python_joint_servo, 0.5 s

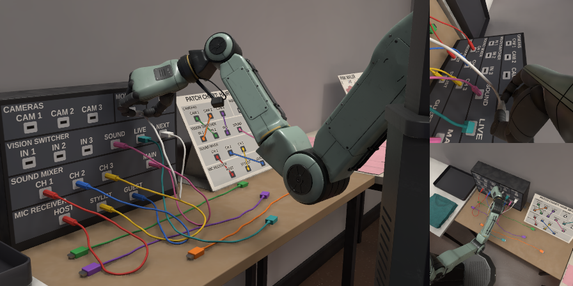R joints -50 30 107 35 -81 -80, 425 593 1034, 50 55 -67, -63 76 15, 6, tips 23 38 128, 24 73 131, 8 54 76, -14 52 68. Torso joints 580. Base. Camera -597 243 1205, 96 15 -22, 16 -99 0
arm.servo_j([-0.872, 0.517, 1.870, 0.604, -1.411, -1.396])
arm.gripper.move(0.006)
arm.move_thumb(0.023, 0.038, 0.128)
arm.move_index(0.024, 0.073, 0.131)
arm.move_middle(0.008, 0.054, 0.076)
arm.move_ring(-0.014, 0.052, 0.068)
torso.move(0.580)
base.move(0.000, 0.000, 0.000)

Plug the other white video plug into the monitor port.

arm.servo_j([-0.775, 0.622, 1.680, 0.903, -1.568, -1.663])
arm.gripper.move(0.000)
arm.move_thumb(0.024, 0.057, 0.119)
arm.move_index(0.028, 0.053, 0.118)
